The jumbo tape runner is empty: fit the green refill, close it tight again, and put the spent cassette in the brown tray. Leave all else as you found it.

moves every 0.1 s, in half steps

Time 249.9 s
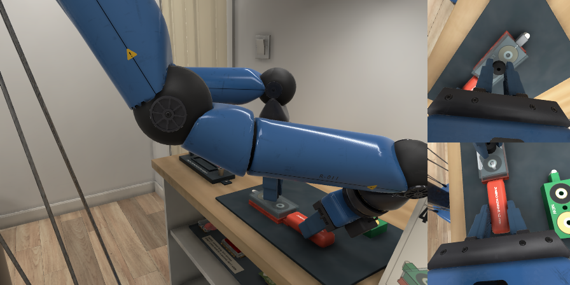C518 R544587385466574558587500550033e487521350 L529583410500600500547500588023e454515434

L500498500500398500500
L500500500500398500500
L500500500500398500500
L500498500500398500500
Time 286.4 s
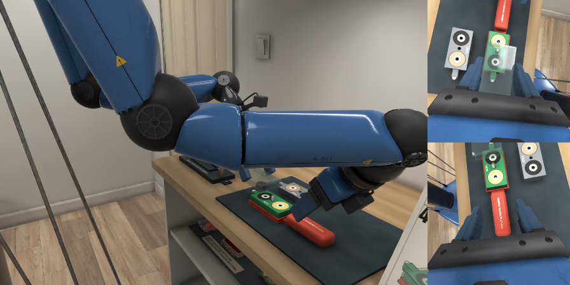C518 R543579386468575558587499550062e482523351 L525575416531578446413500450056e425528449

R508498486 L544504442
R501498497501500502500 L534510455
L520514475
L505514492
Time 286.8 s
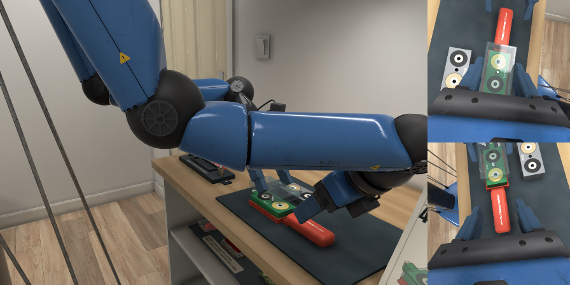C518 R543578385467574559587500550062e484522350 L531578408531578446413500450056e433526447

L500508500
hold
hold
hold
R499522498499502498490 L499510498500502500500
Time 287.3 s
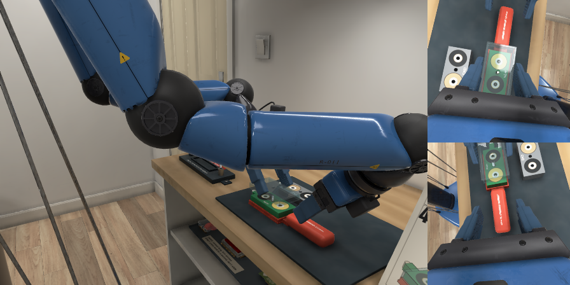C518 R543578385467574558587500550062e484522350 L531579408531578446413500450056e433526447

R499542498 L497520499
R500542500 L497522499
R502532499498500501500 L500522500
R500518500 L500520500
